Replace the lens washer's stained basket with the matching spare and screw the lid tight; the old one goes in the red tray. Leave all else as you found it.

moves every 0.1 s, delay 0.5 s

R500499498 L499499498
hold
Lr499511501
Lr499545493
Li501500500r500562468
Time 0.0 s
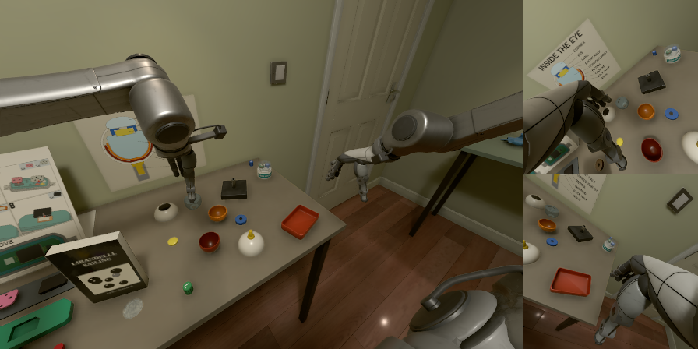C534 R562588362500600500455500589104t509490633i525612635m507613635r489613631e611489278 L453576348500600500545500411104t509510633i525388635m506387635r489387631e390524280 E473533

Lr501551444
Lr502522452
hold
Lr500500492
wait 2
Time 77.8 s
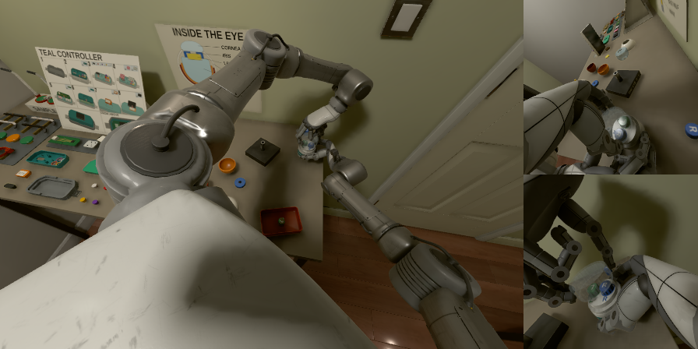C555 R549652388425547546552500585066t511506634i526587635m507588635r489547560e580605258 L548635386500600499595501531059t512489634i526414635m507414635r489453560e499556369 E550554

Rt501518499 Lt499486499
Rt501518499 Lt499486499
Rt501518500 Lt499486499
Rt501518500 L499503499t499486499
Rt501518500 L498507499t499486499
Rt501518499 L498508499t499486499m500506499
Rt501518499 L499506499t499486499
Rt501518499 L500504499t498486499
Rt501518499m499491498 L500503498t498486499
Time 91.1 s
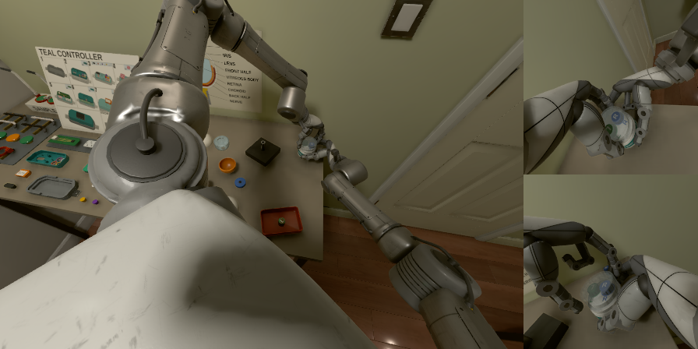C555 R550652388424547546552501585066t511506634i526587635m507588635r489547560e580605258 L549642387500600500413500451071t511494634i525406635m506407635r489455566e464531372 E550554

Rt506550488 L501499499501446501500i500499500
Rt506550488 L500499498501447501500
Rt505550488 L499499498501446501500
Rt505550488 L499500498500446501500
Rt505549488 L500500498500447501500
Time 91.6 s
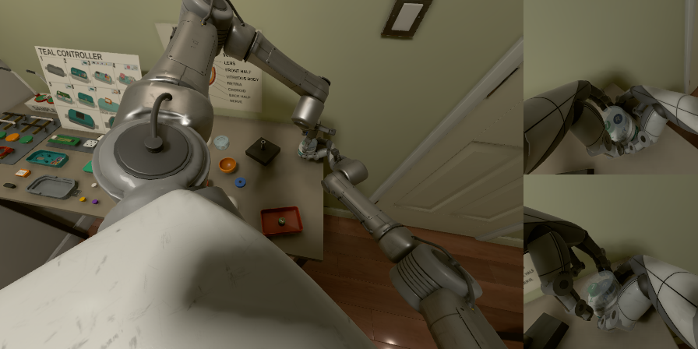C555 R550651388424547546552500586064t511507634i525587635m507588635r489547561e581605258 L549641387500600499468499405072t511493634i526405635m507405635r489457571e471538374 E550554

Rt505550488 L500499498500447501500
Rt505550488 L500499498500451501500t501497500i500503500m500504500
Rt505550488 L500500498499457501500t501495500i500505500m500505500
Rt505550488 L500499499500470500500i500505500m500505500
Rt505550488i498475495 L499499499500487500500t501496500i500505500m500505500
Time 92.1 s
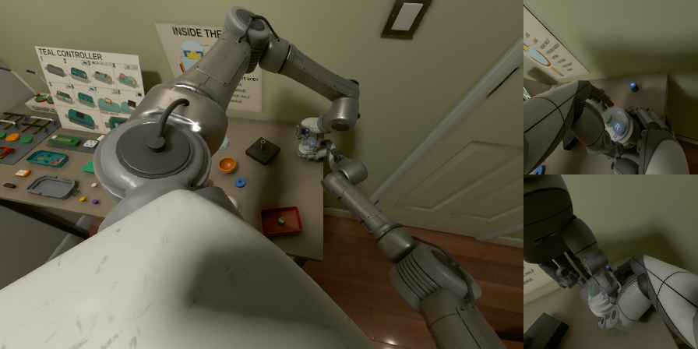C555 R549651388425547546552500586064t511507634i525587635m506588635r489547560e580605258 L548641387501600500564499423073t511493634i526404635m507404635r489457571e490547372 E550554

Rt505550488 Lt501496500i500505500m500505500
Rt505550488 Lt500501500i500505500m500505500
Rt505549488 Lt500492500m500503500
Rt505549488 Lt502473496i499512499m500511498r500500498
Rt504549488 L501499499500509500500t504456489i498520497m500519495r500500497
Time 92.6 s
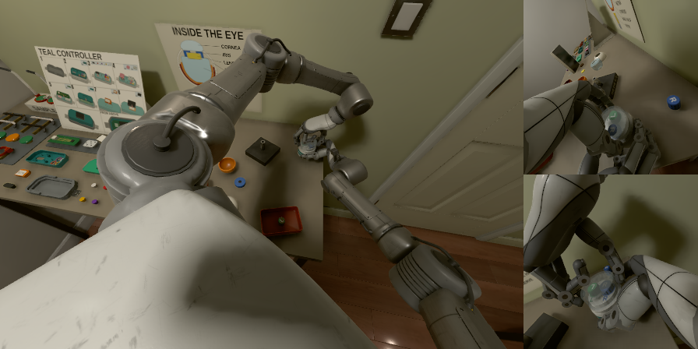C555 R549651388425547546552500586064t511507634i525586635m506588635r489547560e580605257 L548641387500600500600500497064t512489634i526409635m507409635r489457571e499558369 E550554

Rt504550488 L500499499500524500500t505453486i498523495m500522493r500500497
Rt504550488m500476494 L499499499501538499500t505452486i498526495m499524493r500500497
Rt504549488 L499499499501546499500t505453485r500500497
Rt504549488 L500499499500546500500t505453485r500500497
Rt504549488 L500499499500541501500t505452485m500524493r500499497
Rt504549488m499475493 L500499499500529500500t505453485r500499497
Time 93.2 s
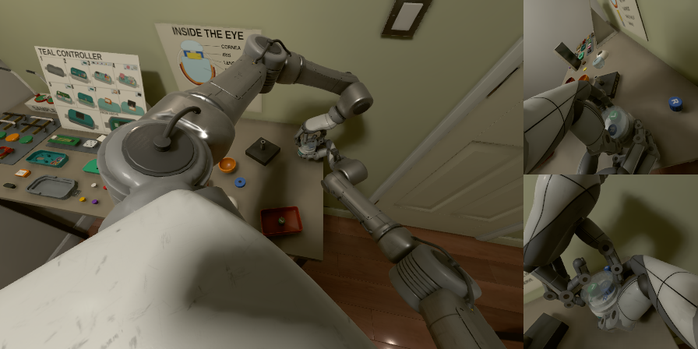C555 R549651388425547546552500585064t511507634i525586635m506588635r489547560e580605257 L548641387500600499600500493057t513486634i526412636m507413635r489456569e499557369 E550554

Rt504549488 L500499498500513500500t505453485r500499497
Rt504549488 Lt505453485
Rt504549488 Lt504453485i497526495r500499498
Rt504549488 Lt504453485
Rt504549488 L500499499500506500500t504453485r500498499
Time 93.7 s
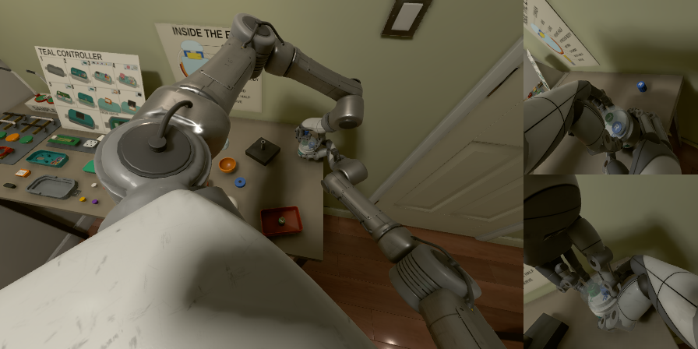C555 R550651388425547546552501585064t512508634i526587635m507588635r489547560e580605258 L548641387500600500566500425057t513486634i526412635m506413635r489456564e491548372 E550554

Rt504549488 L500499499500517500500t504453485
Rt504549488 L500499499500528500500t504453485
Rt504549488 L500499499500535499500t504453485
Rt504549488 L500499498500535499500t504453485e479487502
Rt504549488e498495504 L500499498500530500500t504453485
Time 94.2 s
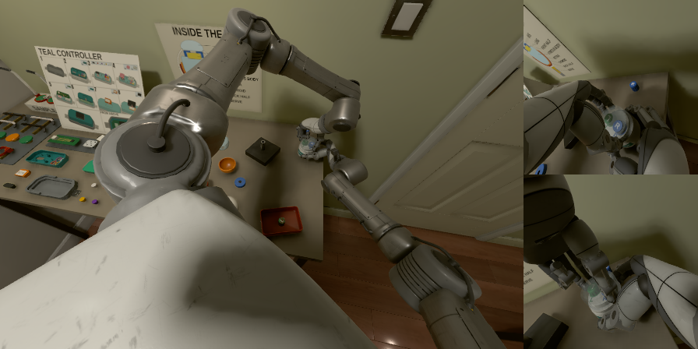C555 R549651388425547546552501585064t512507634i526586635m507588635r489547560e580605257 L548641387500600500557500418057t513485634i526412635m507413635r489454560e489547372 E550554

Rt504549488 L501499498500520500500t504453485
Rt504549488 L501499498500509500500t504453485
Rt504549488 L500499498t504453485
Rt504549488 Lt504453485
Rt504549488 L500499498500499499500t504453485
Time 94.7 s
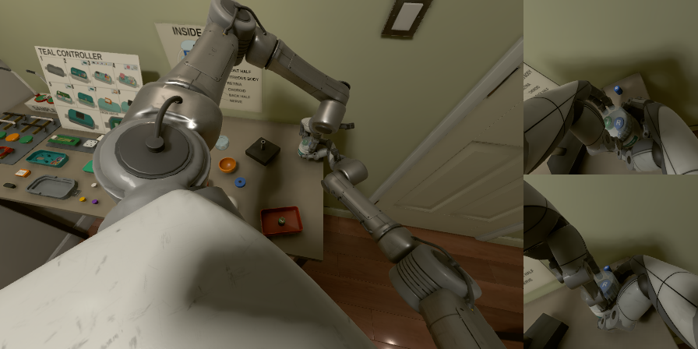C555 R550651388425547546552501585064t512507634i526586635m507588635r489547560e581605257 L548641387500600500509500400057t513485634i526412635m506413635r489453560e480541373 E550554

Rt504550488m499476494 Lt504453485
Rt504550488 Lt504453485
Rt504549488 L500499498500505500500t504453485
Rt503549488 L500499498500517500500t504453485
Rt503549488 L500499498500528500500t504453485
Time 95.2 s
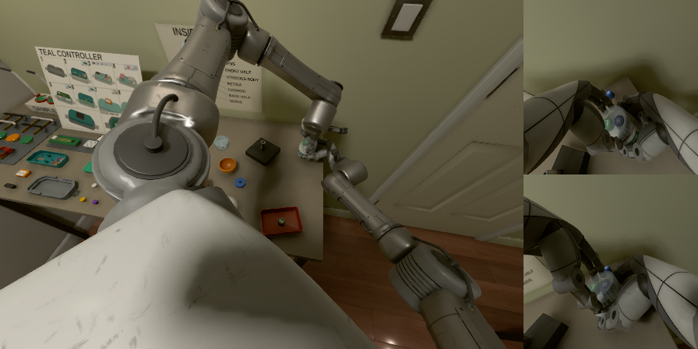C555 R550651388425547546552501585064t511507634i526586635m507588635r489547560e580605257 L548642387499600500490500401057t513486634i526412635m506413635r489453560e477540373 E550554

Rt503550488 L500499498500534500500t504453485
Rt503550488 L500499498500535500500t504453485
Rt503550488 L500499498500531499500t504453485i498527495
Rt503550488 L500499498499521499500t503454485
Rt503550488 L500499498499510500500t503454485
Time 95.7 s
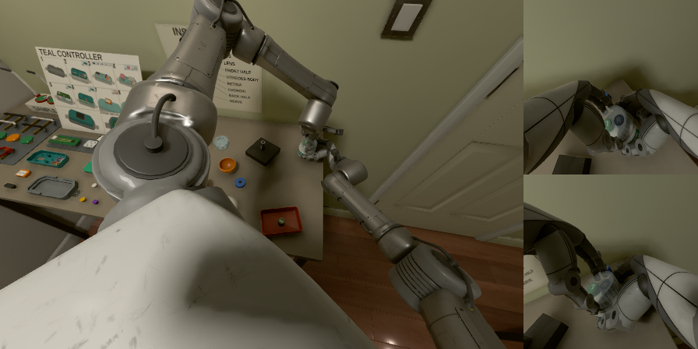C555 R550651388425547546552500585064t511507634i526586635m507588635r489547560e580605257 L548642387500600500473500404057t513485634i526412635m506413635r489453560e473539374 E550554

Rt503551488 Lt503454485
Rt503551488 Lt503454485
Rt503551488i499477496m500478495 Lt503454485
Rt503551488 L500499497500508500500t502454485
Rt503551488 L499499497500517500500t502454485
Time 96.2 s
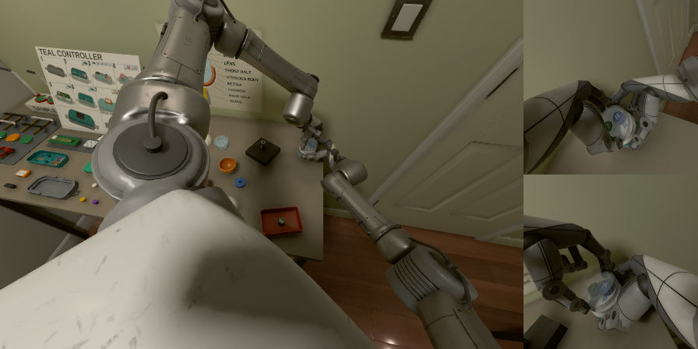C555 R550651388425547547554500584064t511506634i525585635m506587634r489547560e580606257 L549642387500600500431500428057t513485634i524411636m505413635r489453560e464535373 E550554

Rt503551488 L499499497499518500500t502454485i499529494
Rt503551488 L500499497499512500500t501455485
Rt503552488i497479496 Lt501456486
Rt503552488 Lt501456486i500530494m502522493
Rt503552488m500479496 Lt501456486
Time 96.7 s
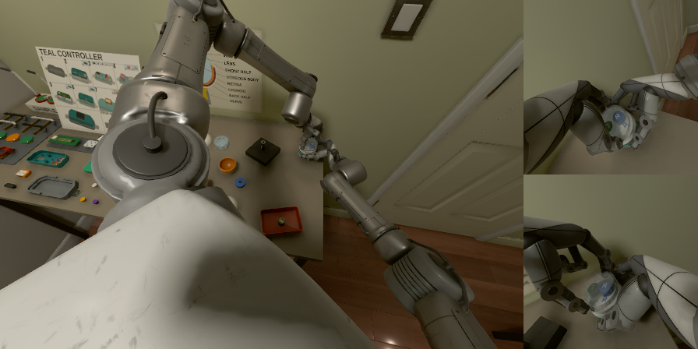C555 R550652388426547548555501584064t511506634i526585635m506586634r489547560e579607257 L549642388500600501426500432057t513485634i524410636m504413635r489453560e464535373 E550554

Rt501527498i499489499m500489499 Lt499477495i500515498m501511497
Rt500500499i501500500m500499500 Lt500501500i499500500m499500500
Rt500499500m500501500 Li499499500
Ri500501500 Lm500499500
Ri499501500 Lt500499500i500499500
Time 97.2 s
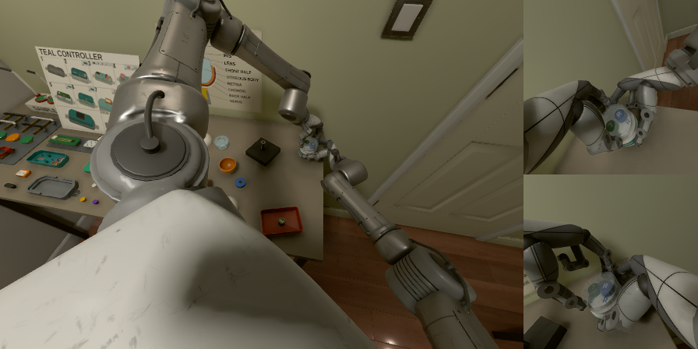C555 R551651388426547548554500584064t511505634i525584635m507586634r489547560e579607257 L548642388500600501419500442054t513483634i524410636m505415635r489453560e463533373 E550554

Rt500499500i499501500m499500500 Lt500499500m501499500
Rt499497499i500505500m500504500r500500501 Lt500503499i500495500m501496500
Rt500498500i500511500m500509501r500498505 Lt499508499i501491500m502491500r500502505
Rt500498500i500512500m500513501r500497507 Lt498510500i502490500m502488500
Ri500510500m500508501r500498507 Lt499506501i503491500m502492500r500501506
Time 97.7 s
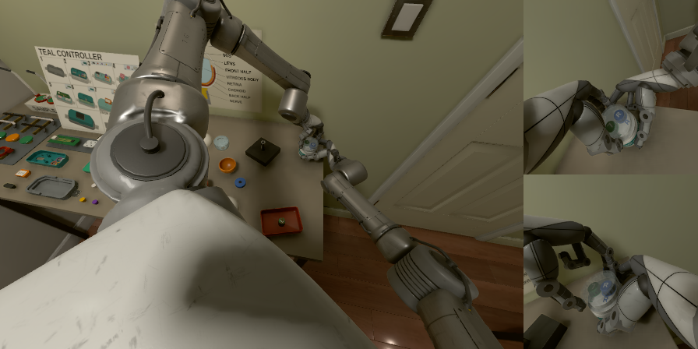C555 R550652388425547546553500585068t511503634i526586635m507588634r489547560e580606257 L548642387500600500418500443060t512487634i523408635m504413635r489453560e463533372 E550554

Rt500501500i500506500m500502500r500499505 Lt500501501i503492499m501499500r500501506
Ri500503500r500500504 Lt500498500i502493499m500503500r500501505
Rt500502500 Li502493499r500501504
Ri500499500 Li502493499
Ri500497501 Li502493498
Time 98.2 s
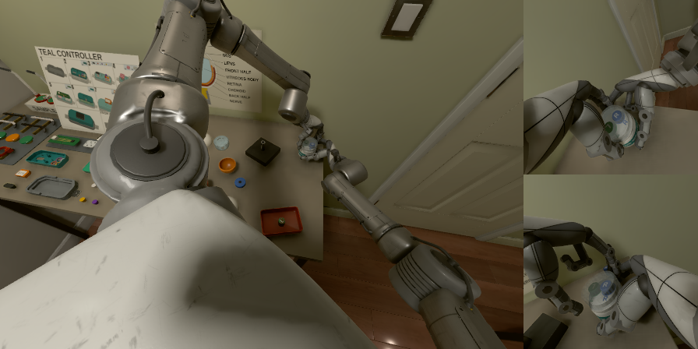C555 R550652388425547546552500585081t510500633i526597635m507598635r489544565e580605257 L548642387500600500417500444075t511494633i524402636m506404635r489455564e463533372 E550554

Ri500496501 Li502493498
R500496496t499497500i501499501m500503500 L501496498t499505500i502486497m500495500
R505493493t499494500i501503500m500506500 L501489498t499506500i502486498m500494500
R511489489 L501481498500498500500i502485497
R515486486i500500501 L501474499501494500500i500487496
R518480485i500498501 L500470499501490500500
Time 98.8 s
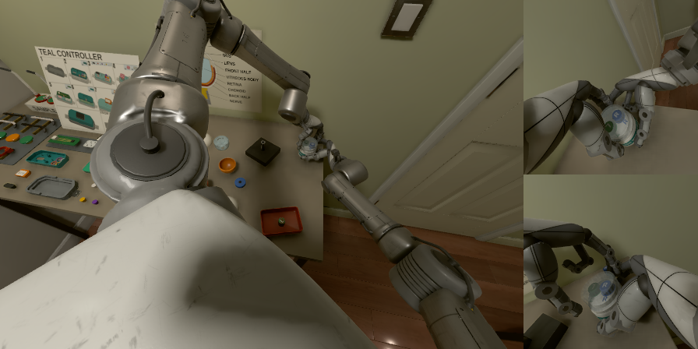C555 R550652388425547546552501585085t511502633i525604635m507600635r489544571e581605257 L548642387500600500418500443077t511494634i525398636m507404635r489456571e463533372 E550554

R520470485e531489487 L500469499500487500500i498504501
R519465486e532484489 L499470499500485500500i498509503e500487497
R516466487e529482491 L500471498500485500500i499510503
R512472490e522483494 L500475498500487500500i500507501
R508479493e515486497 L500480499500490500500i500504500
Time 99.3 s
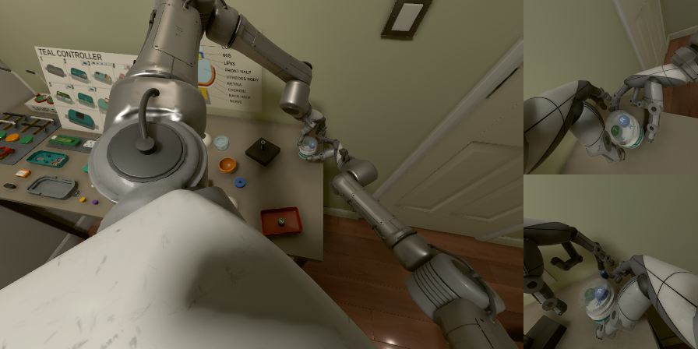C555 R556647384425547546552500585095t510496633i526607635m507606635r489544571e587606253 L548634387500600500421500439094t510500634i527382633m507398635r489456571e460529371 E550554

R504487495e509490500 L500488499500494501500i500503500
R501495497e504494501 Li500502500
Re501496502 Li500503500
R500499498 L499499498
hold
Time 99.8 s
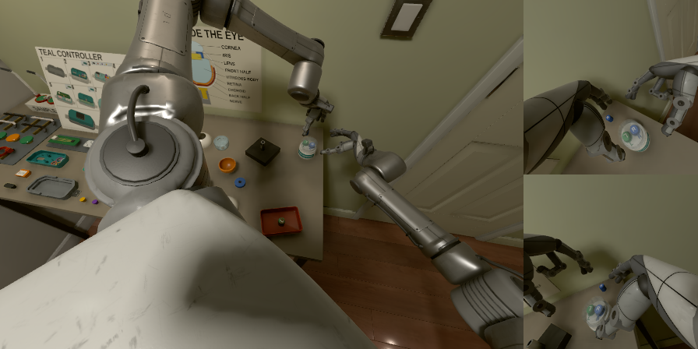C555 R565631378425547546552500585094t510496633i526606636m507606635r489544571e602600246 L548619387501600500439500421088t510500634i526394635m507398635r489456571e458522370 E550554

hold
hold
hold
hold
hold
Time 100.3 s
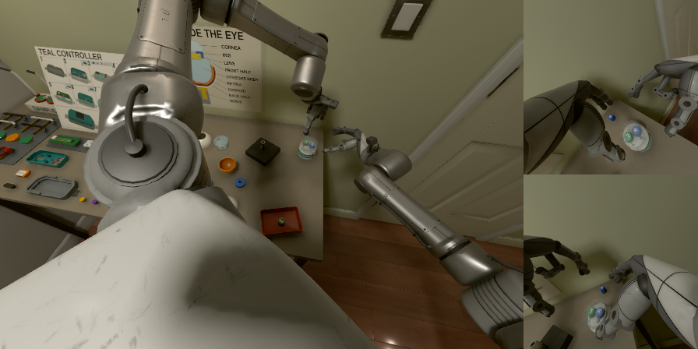C555 R566628377425547546552500585094t510496633i526606636m507606635r489544571e605598245 L548617387500600500442500419086t510500634i526398635m507398635r489456571e458521369 E550554

hold
hold
hold
hold
hold
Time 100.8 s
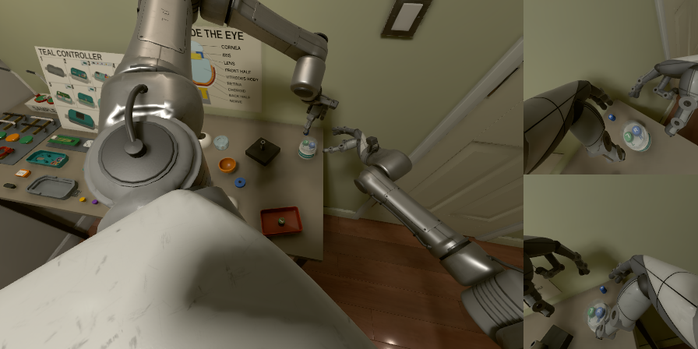C555 R566628377425547546552500585094t510496633i526606636m507606635r489544571e605598245 L548617387500600500442500419086t510500634i526398635m507398635r489456571e458521369 E550554

hold
hold
hold
hold
hold
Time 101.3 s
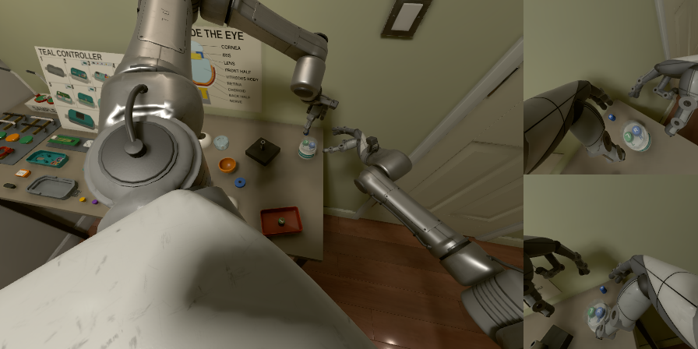C555 R566628377425547546552500585094t510496633i526606636m507606635r489544571e605598245 L548617387500600500442500419086t510500634i526398635m507398635r489456571e458521369 E550554

done
